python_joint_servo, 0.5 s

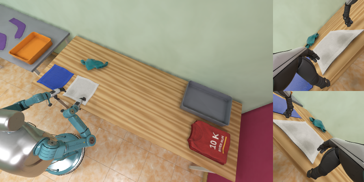R joints 40 30 -39 133 12 -95 44, 494 -136 53, 18 2 -98, 98 12 18, 75, tips 15 2 125, 21 92 126, 4 92 125. L joints 41 20 -43 129 5 -99 43, 494 87 51, 17 -3 -98, -98 13 -17, 75, tips 15 -2 124, 21 -92 125, 4 -92 126. Torso joints 210. Base. Camera 251 -697 1296, 43 11 -90, 40 -91 8
right.servo_j([0.698, 0.516, -0.684, 2.326, 0.210, -1.664, 0.773])
right.gripper.move(0.075)
right.move_thumb(0.015, 0.002, 0.125)
right.move_index(0.021, 0.092, 0.126)
right.move_middle(0.004, 0.092, 0.125)
left.servo_j([0.722, 0.342, -0.758, 2.259, 0.088, -1.729, 0.750])
left.gripper.move(0.075)
left.move_thumb(0.015, -0.002, 0.124)
left.move_index(0.021, -0.092, 0.125)
left.move_middle(0.004, -0.092, 0.126)
torso.move(0.210)
base.move(0.000, 0.000, 0.000)

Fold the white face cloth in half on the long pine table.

right.servo_j([0.672, 0.523, -0.695, 2.316, 0.188, -1.632, 0.778])
left.servo_j([0.697, 0.354, -0.769, 2.252, 0.071, -1.697, 0.758])
